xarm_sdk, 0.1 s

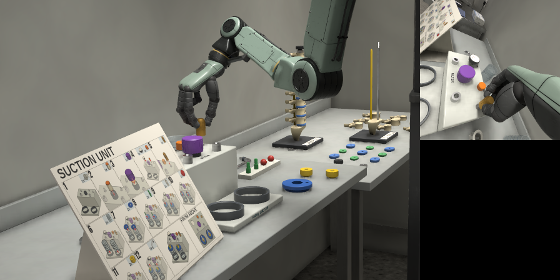R 511 -166 209, 0 0 -100, 75 66 0, 16, tips 20 37 148, 31 71 150, 8 72 149, -14 52 67. Base. Camera -186 1564 568, 35 -91 -22, -93 -35 -4
arm.set_servo_cartesian([511.3, -165.7, 208.7, 179.8, -0.1, 131.4])
arm.set_gripper_position(117)
arm.move_thumb(20.2, 36.6, 148.0)
arm.move_index(31.0, 71.2, 149.8)
arm.move_middle(7.5, 71.9, 149.5)
arm.move_ring(-13.5, 51.9, 67.1)
base.move(0.0, 0.0, 0.0)

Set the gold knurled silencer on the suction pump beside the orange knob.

arm.set_servo_cartesian([511.0, -164.4, 205.6, 179.1, 0.1, 131.4])
arm.set_gripper_position(7)
arm.move_thumb(22.0, 59.1, 140.3)
arm.move_index(28.7, 59.3, 145.8)
arm.move_middle(7.2, 60.2, 143.9)
arm.move_ring(-13.5, 51.9, 67.0)
